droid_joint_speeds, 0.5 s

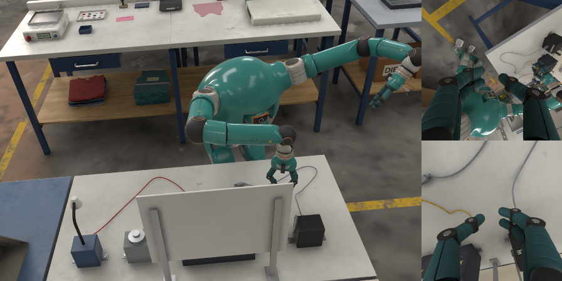R joints 132 65 -90 99 106 -86 12, 534 -153 105, 3 -2 -100, 66 75 0, 24, tips 0 -21 145, 12 20 146, -12 20 147. L joints 132 97 -84 81 -39 102 -33, 477 339 247, -13 -57 -81, 59 -71 40, 23, tips 0 21 146, 12 -20 147, -12 -20 147. Torso joints 347. Base. Camera 1350 -842 1207, -69 34 -64, 48 88 -5

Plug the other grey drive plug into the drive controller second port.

[0.14, 0.70, -0.10, 0.92, 0.10, 0.09, 1.61, 0.81, 0.000, 0.000, 0.000, 0.000, 0.000, 0.000, 0.000, 0.000, 0.000, 0.00, 0.00, 0.00, 0.00, 0.00, 0.00, 0.00, 0.82, 0.000, 0.000, 0.000, 0.000, 0.000, 0.000, 0.000, 0.000, 0.000, 0.001, 0.000, 0.000, 0.000]
